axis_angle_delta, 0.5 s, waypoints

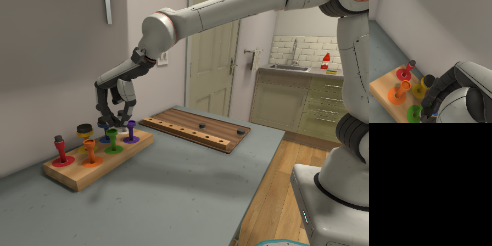R 747 90 1006, 3 0 -100, 100 1 3, 13, tips 21 48 176, 33 83 178, 9 83 177, -15 61 79, -31 60 72. Base. Camera 405 593 1248, 24 -89 -39, -96 -27 3

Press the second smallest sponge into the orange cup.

position: 4.8 7.1 -0.5; rotation: 0.22 -0.32 0.92 2.0; gripper: 0.0; thumb: 0.1 1.3 -0.4; index: -0.1 -0.6 -0.2; middle: 0.0 -0.6 -0.3; ring: 0.0 0.1 0.0; little: 0.1 0.0 0.0
base: 0.0 0.0 0.0
